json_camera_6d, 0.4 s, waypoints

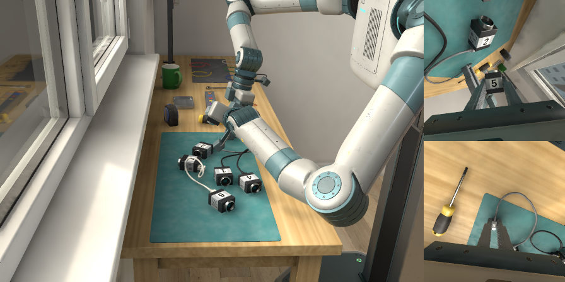R 58 -21 1464, -23 91 35, 30 41 -86, 14. L 14 -83 1362, -27 -14 95, -85 -43 -31, 44. Base. Camera 611, 3 -91 -42
{"right": {"position": [0.058, -0.021, 1.464], "rotation": [0.926, 0.087, 0.367, 0.303, 0.410, -0.861], "gripper": 0.014}, "left": {"position": [0.014, -0.083, 1.362], "rotation": [-0.453, 0.891, -0.002, -0.849, -0.432, -0.305], "gripper": 0.044}, "base": [0.000, 0.000, 0.000]}

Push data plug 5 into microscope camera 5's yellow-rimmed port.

{"right": {"position": [0.059, -0.051, 1.450], "rotation": [0.936, 0.118, 0.331, 0.262, 0.393, -0.881], "gripper": 0.000}, "left": {"position": [0.013, -0.083, 1.362], "rotation": [-0.454, 0.891, -0.001, -0.848, -0.432, -0.306], "gripper": 0.034}, "base": [0.000, 0.000, 0.000]}
